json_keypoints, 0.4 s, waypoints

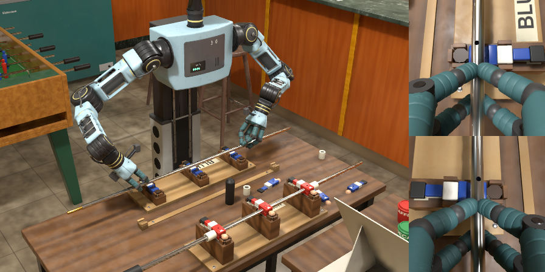R 341 -439 934, 8 58 -81, 99 0 10, 0, tips 19 -6 130, 19 7 130, -19 7 131, -19 -5 130. L 340 36 934, 8 -58 -81, -100 -1 -10, 0, tips 19 7 130, 19 -6 130, -19 -6 130, -19 6 131. Base. Camera 1655 -1146 1922, -71 52 -48, 59 80 0
{"right": {"points": [331.0, -508.6, 1031.0, 330.8, -439.1, 932.7, 350.6, -439.0, 934.8], "thumb": [19.0, -5.8, 130.1], "index": [18.6, 7.3, 129.8], "middle": [-18.6, 6.5, 130.6], "ring": [-18.6, -5.2, 130.3]}, "left": {"points": [330.2, 105.5, 1030.9, 330.3, 35.4, 933.0, 350.2, 35.6, 934.9], "thumb": [18.9, 7.3, 129.7], "index": [18.6, -5.7, 130.4], "middle": [-18.6, -5.5, 130.1], "ring": [-18.6, 6.2, 130.8]}, "base": [0.0, 0.0, 0.000]}

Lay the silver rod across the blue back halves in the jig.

{"right": {"points": [327.8, -508.1, 1030.9, 327.4, -439.7, 931.8, 347.3, -439.7, 933.8], "thumb": [18.7, 12.1, 120.5], "index": [18.6, -17.1, 115.2], "middle": [-18.6, -19.2, 114.7], "ring": [-18.6, 19.2, 114.1]}, "left": {"points": [326.6, 104.7, 1031.0, 326.1, 35.8, 932.2, 346.0, 35.8, 934.1], "thumb": [18.6, -8.5, 120.5], "index": [18.6, 20.6, 113.7], "middle": [-18.6, 19.1, 113.9], "ring": [-18.6, -21.0, 113.1]}, "base": [0.1, 0.0, 0.000]}
